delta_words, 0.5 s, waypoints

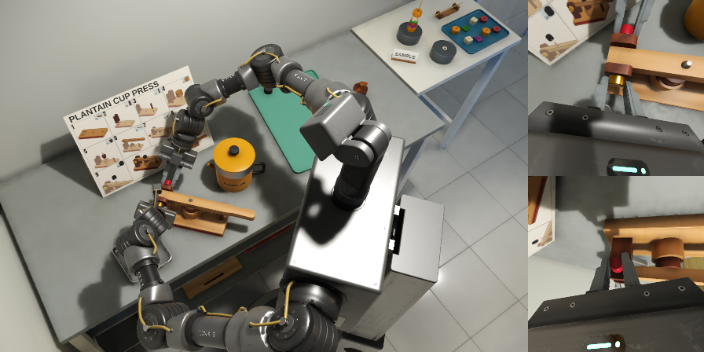R -240 1344 810, -34 76 -55, 94 26 -22, 20. L -261 1343 710, -8 77 63, 94 26 -20, 26. Base. Camera 1435, 4 85 53, 100 -5 0

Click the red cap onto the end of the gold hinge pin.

R left 2 near 9 tipaway 0 close 20 L right 1 away 3 tipaway 0 close 26 B500500500
